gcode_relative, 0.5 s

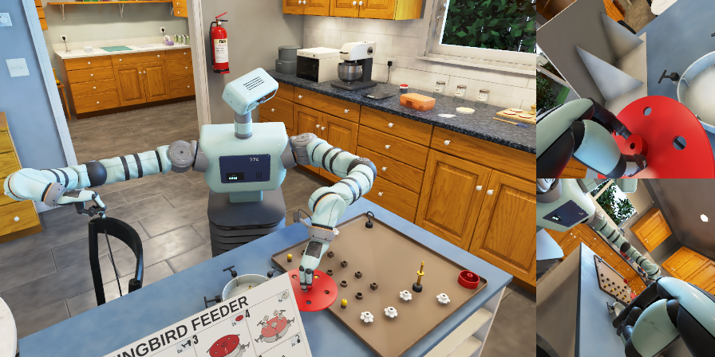R 480 -411 201, 0 43 -91, -1 91 43, 0, tips 18 37 67, 15 40 105, 5 37 63. L 699 131 108, 1 -1 -100, -89 46 -1, 14, tips 13 -20 105, 13 -56 105, 6 -38 53. Base. Camera 1383 -22 752, -89 8 -45, 9 100 -1

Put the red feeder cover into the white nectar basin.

T2 G91 G1 X-9.9 Y-24.2 Z10.1 A0.1 B0.0 C-0.6 S0.1
